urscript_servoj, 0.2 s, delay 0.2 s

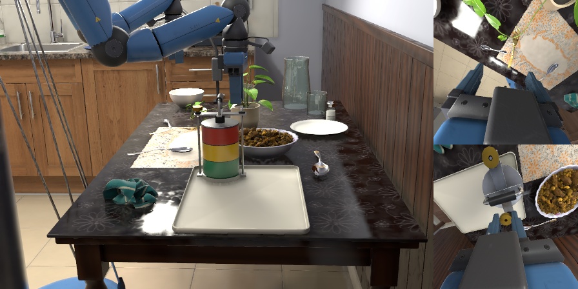R joints 2 16 93 0 -109 -153, 529 -235 227, 0 -1 -100, 49 87 0, 26. L joints 16 18 96 0 -115 -16, 515 343 261, 0 0 -100, 0 -100 0, 94. Torso joints 814. Base. Camera 45 -1526 525, 30 91 -29, 95 -32 -3
servoj([0.0416, 0.2845, 1.6228, -0.0058, -1.9062, -2.6730]) # right
rq_move(185) # right
servoj([0.2854, 0.3197, 1.6817, -0.0004, -2.0015, -0.2855]) # left
rq_move(0) # left
set_torso([0.814])
set_base([0.000, 0.000, 0.0000])

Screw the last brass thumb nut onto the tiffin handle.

servoj([0.0273, 0.2884, 1.6148, -0.0060, -1.9020, -2.7722]) # right
rq_move(254) # right
servoj([0.2859, 0.3201, 1.6807, 0.0001, -2.0011, -0.2858]) # left
set_base([0.000, 0.000, -0.0001])
